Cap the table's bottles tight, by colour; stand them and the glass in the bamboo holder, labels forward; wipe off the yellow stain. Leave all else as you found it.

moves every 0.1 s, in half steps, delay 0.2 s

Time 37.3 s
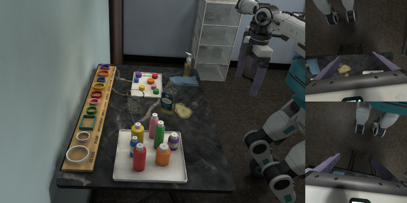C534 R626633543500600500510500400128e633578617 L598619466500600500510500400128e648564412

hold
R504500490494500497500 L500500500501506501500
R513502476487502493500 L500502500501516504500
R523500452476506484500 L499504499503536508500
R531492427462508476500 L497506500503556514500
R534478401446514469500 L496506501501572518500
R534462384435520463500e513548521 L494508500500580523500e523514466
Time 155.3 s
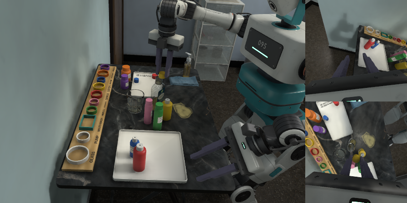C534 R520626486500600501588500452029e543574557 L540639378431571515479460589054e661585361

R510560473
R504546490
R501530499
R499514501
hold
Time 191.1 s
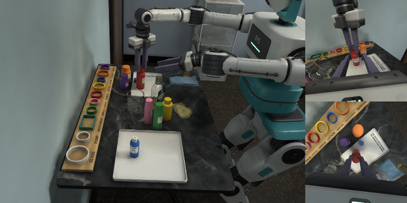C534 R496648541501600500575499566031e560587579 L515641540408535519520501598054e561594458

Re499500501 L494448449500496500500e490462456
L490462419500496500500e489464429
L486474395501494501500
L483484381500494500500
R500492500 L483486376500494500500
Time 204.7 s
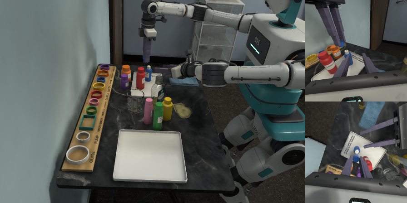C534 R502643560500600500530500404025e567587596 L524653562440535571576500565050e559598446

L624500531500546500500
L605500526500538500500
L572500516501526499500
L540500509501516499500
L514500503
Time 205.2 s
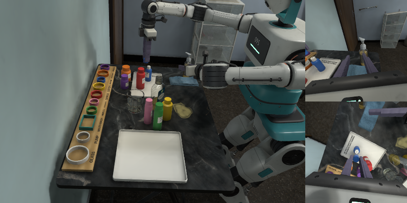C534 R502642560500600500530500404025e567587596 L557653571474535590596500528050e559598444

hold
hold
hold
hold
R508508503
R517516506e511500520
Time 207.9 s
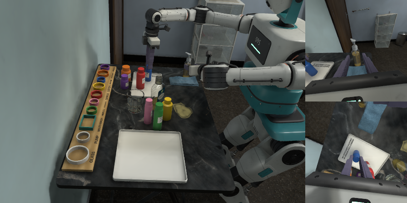C534 R506653561498600500530500404025e570592602 L563653572480534592598500521050e559599443

R501536501
R501528501
R501518501
R501510501
R501502501
R501500501
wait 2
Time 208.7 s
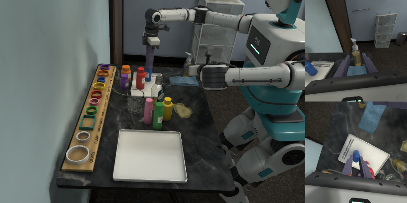C534 R506653561499600500530500404025e570592602 L562653572480535592598500521050e559599443

R500496500500478500500
R500494500500450500500
R500494500500422500500e497488500
R500496500500402500500
R500498500500394500500
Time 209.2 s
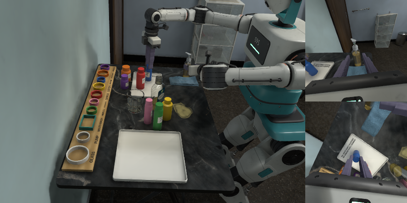C534 R506653561500600500541500409025e570592601 L562653572480535592598500521050e559599443

R500500500500392500500
R499500499501392501500
R500500500501392501500e501496501
R500500500500392500500
R500502500500392500500
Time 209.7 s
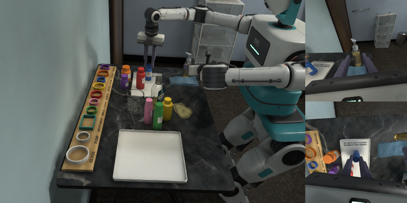C534 R506652561500600500598500480025e570591601 L562653572480535592598500521050e559599443

R500502500500392500500
R500498500501392501500e499490501
R500498500501400501500
R500498500500410500500
R500500500500430500500 L500500500
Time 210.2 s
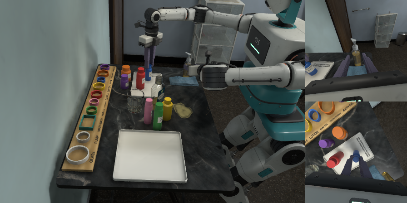C534 R506652561500600500559500581025e570590601 L562653572480535592598500521050e559599443

R500502500500452500500
R500504500500470500500
R500506500500482500500
R500504500500492500500
R500502500500498500500
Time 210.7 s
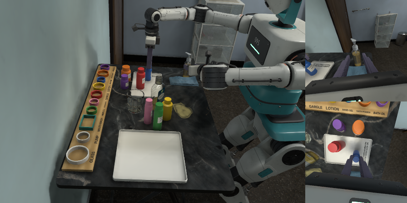C534 R506652561500600500504500600025e570590602 L562653572480535592598500521050e559599443

hold
hold
L499502507
L499506516
L496510527
L494514537
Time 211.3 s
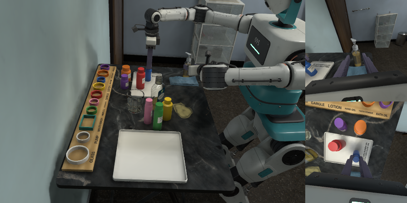C534 R506653561500600500500500600025e570591602 L562653573480535592598500521050e559599444

L493514541
L493514538
L494510528
L497506517500500500480
L499504507
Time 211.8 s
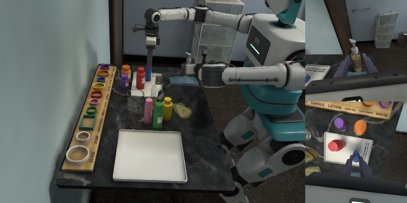C534 R506653561500600500500500600025e570591601 L560657582480535592598500521050e561603453

L499502501
hold
hold
hold
L500498500
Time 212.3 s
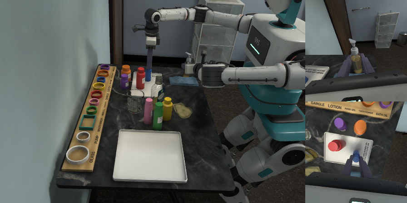C534 R506653561500600500500500600025e570591601 L560658584481534592598499521038e562604455

L500492500
L500480500
L500460500500496500500
L497440497500492500500
L489432489500488500500
R500500500500500500512 L476434476500484500500
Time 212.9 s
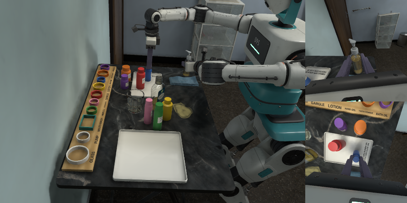C534 R506653561500600500500500600025e570591601 L560653584479534592597500522038e561599455

L458448455500482500500
L441464435501482501500
L431474422501480501500
L428478419500480500500
R500500500 L427480418500480500500
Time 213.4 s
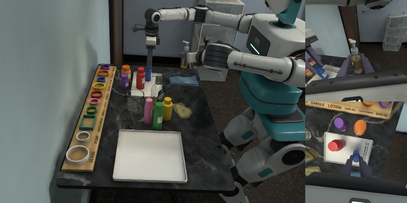C534 R506653561500600500500500600028e570591602 L551638574466534587593500537038e559583448

L425480416500478500500
L428478416500478500500
R500498500 L429478418500480500500
R500490500 L428478416500480500500
R500480500 L429480415500480500500
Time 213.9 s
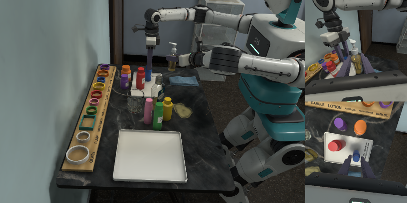C534 R506653561500600500500500600037e570591602 L531632551449534579584500554038e560577429

R497466500500500508500 L429478415499480501500
R496456499501500518517 L428478416500478500500
R494458494501500530500 L428478416500478500500
R493470487500500540500e535492547 L428480414499480501500
R493488476500500545500e537498542 L428488414500480500500
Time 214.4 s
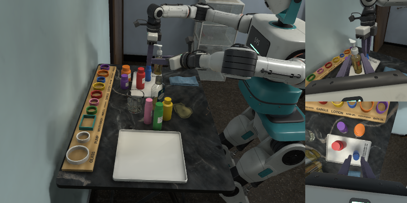C534 R506646561493600500500500600037e571588604 L511626527435535568572500570038e565571414

R497506466500500548500 L429496415500478500500e517494472
R500516460500500548500 L428506414500478500500e513500476
R501514459500500548500 L429508415500480500500
R504518456500498548500 L431514414500480500500
R501518456500498548500 L429514412499478501500
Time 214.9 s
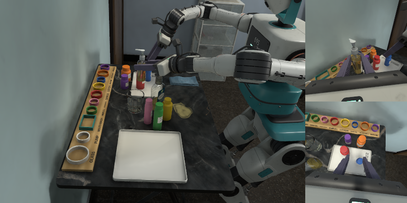C534 R504644554451587501500499600054e580589615 L491623503423535553557500582038e570569404

R500518460499500549500 L429514412499478501500
R500518466499500549500 L429514412500480500500
R499518476500500548500 L431514414500480500500
R497520486500500542500 L431514414500478500500
R499516493500500531500 L431512414500478500500
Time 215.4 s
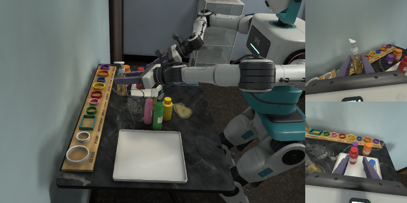C534 R505649543418557500500500600054e582601615 L472627478414535537540500592038e572573399

R499510499500500520500 L432514412500480500500
R497504500 L432514412500480500500
L434514414500478500500
L439520422499478501500
L446528432499480501500
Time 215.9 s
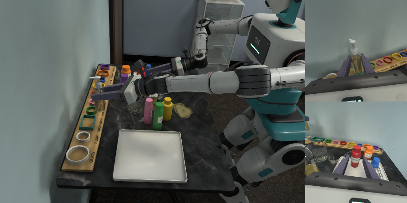C534 R505653541406535500500500600054e583611612 L452631454408535520521500598038e570577400

L465544453501482501500
L483556475501484501500
L493550490499488501500
L499532499500492500500
L503514500
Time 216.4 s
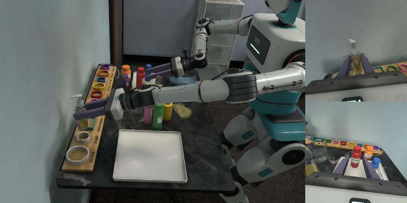C534 R505653541406535500500500600054e583611612 L440642438406534503503500600038e566587407

hold
L500500500
hold
hold
L500504500
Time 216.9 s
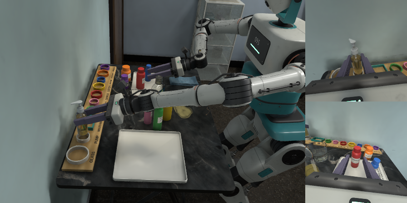C534 R505653541406535500500500600054e583611612 L440646437406534500499500600038e565591408

L500510500
L501518499499500501500
L501524499
L500524500
L500524500
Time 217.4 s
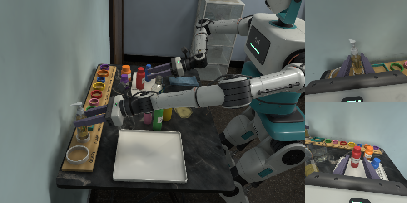C534 R505653541406535500500500600054e583611612 L440649437406534499499500600038e565592409

L500518500
L500512500
L500506500
hold
hold
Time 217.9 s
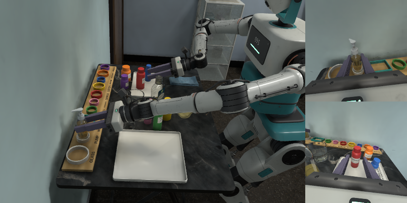C534 R505653541406535500500500600054e583611612 L440654437406534499499500600038e565597410

R493502501
R483506500 L500504500499500499512
R470510499
R460514500
R456516501
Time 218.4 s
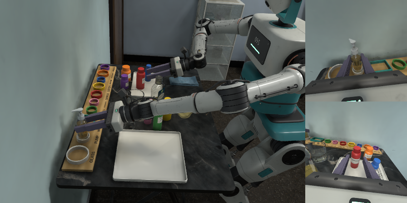C534 R504653541406534500500500600054e582611612 L440654437406534499499500600038e565597410

R460516500
R472510500 L500498500
R482506501501500501478
hold
hold
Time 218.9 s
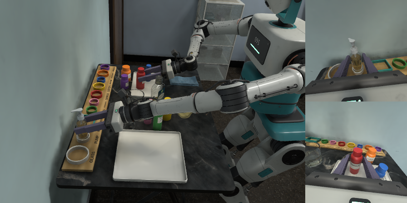C534 R493657541406535500500500600054e580612609 L440655437406534499499501600050e565597410

hold
R500500500
hold
L503500500
R500494500 L510496499
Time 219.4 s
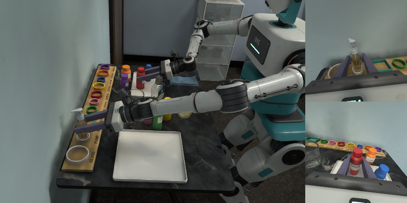C534 R492658541406534500500500600041e580613608 L440655437406534499499501600050e565597410

R500482500 L520492500e509482480
R500460500500498500500 L535482501e511472469
R499444499 L547472501500502500540e517466458
R494440489500498500500e499486504 L541452501501506499540e523456455
R486446475500496500500e484476493 L531438506501510499540e521448459
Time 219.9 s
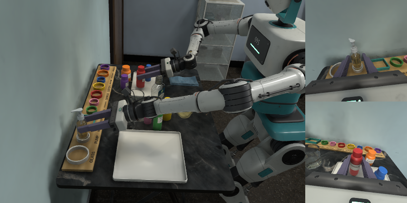C534 R492655541406534500500500600040e580610609 L444653437406534499499501600050e566593406

R472468455499496501500e466478469 L535436521500514500540
R453490439499496501500 L552444538500518500522
R436506436500494500500 L572452555500520500500
R421510443500494500500 L590462568500520500500
R410510455500494500500 L599466574500522500500
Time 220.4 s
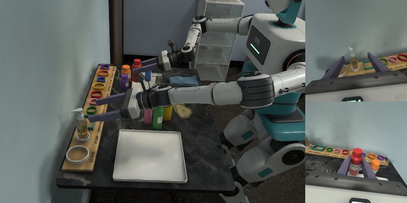C534 R485643532406534497496500600040e573606603 L457637442407534509510501599093e573581394

R402508462501494501500 L600468575500522500500
R400506464499494501500 L602478574500522500500
R400506467499494501500 L602490574500522500500
R405506470 L599510574500522500500e507502493
R418506474500496500500 L599530574500522500500
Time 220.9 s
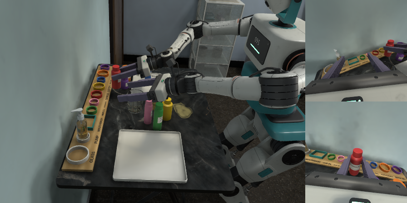C534 R460646519406534492491500600040e564607585 L484628462410534528530501596093e582574386

R441504483 L599542574501522499500
R465502490501498501500 L599544571501522499500
R484500496 L597544569500520500500
R494500500 L589540564500518500500
L565530548500516500500e483528517
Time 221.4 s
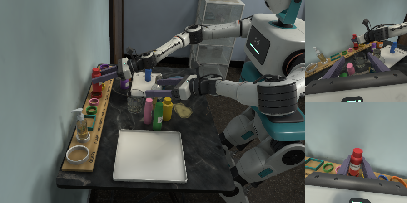C534 R441647512407534489488500599040e560607567 L511636482418535545548500588093e581580385

L541518530500510500500e487512513
L520510514e493506504
L507504504e497502503
Le500500500
hold
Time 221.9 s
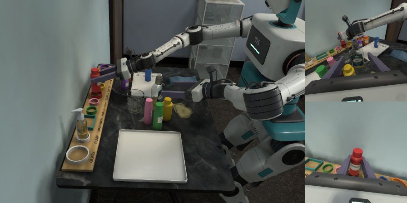C534 R440647512407534489488500599040e560607566 L527643493423535554558501582093e577586389

hold
hold
R500504500
R500510500
R501518499
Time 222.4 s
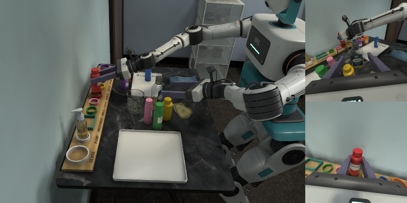C534 R440647512407534489488500599040e560607566 L527643493423535554558501582093e577586389

R501524499
R500526500
R500524500
R501518501
R501512499499500499500
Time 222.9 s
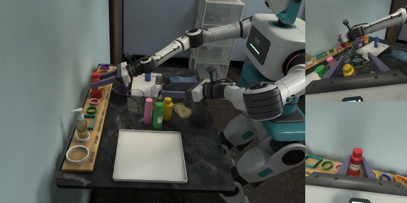C534 R440653512407534489488500599040e560610564 L527643493423535554558501582093e577586389

R500506500
hold
hold
R500504500500500500514
hold
hold
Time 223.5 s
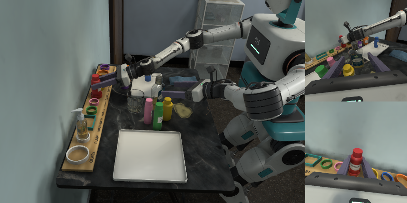C534 R440655512407534489488500599040e561612563 L527643493423535554558501582093e577586389

hold
hold
hold
R504496501
R513494501
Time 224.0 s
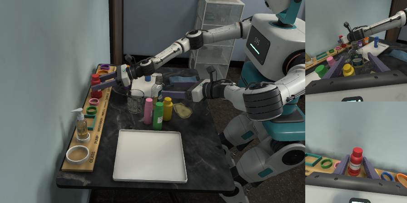C534 R440656512407534489488500599054e561612563 L527643493423535554558500582093e577586389

R527490504 L496502501
R545486506500498500500 L492504506
R566486510501492496504 L483506514
R586492513503486492500e518476595 L472510520501502501500
R603500516503478489500e528472605 L466514523
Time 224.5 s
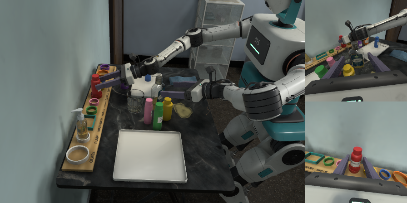C534 R447654513407534488487500599054e562611571 L526644493423535554558500582093e576587390

R616508517503470489500e541472612 L463516525
R620512519503466489500 L465516527
R616512517501466490500 L466516525
R595508513501472493500 L472512520
R565506509501480496500 L482508513
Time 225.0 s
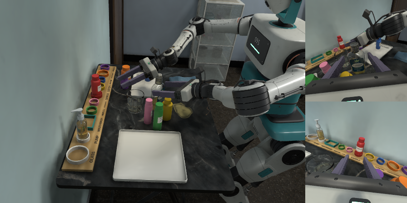C534 R475654517415542469466499594058e570604600 L517647500424534555558500581093e571589397

R535504504500488497500 L492506506500500500472
L497502503
hold
R500500500
hold
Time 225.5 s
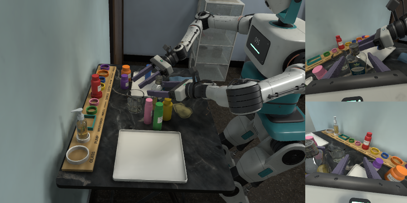C534 R491655520422545456451500587058e579602611 L513650503424534555558500581093e569591400

hold
L500498500
L500492500
L500476500500498500500
L499458499500496500500
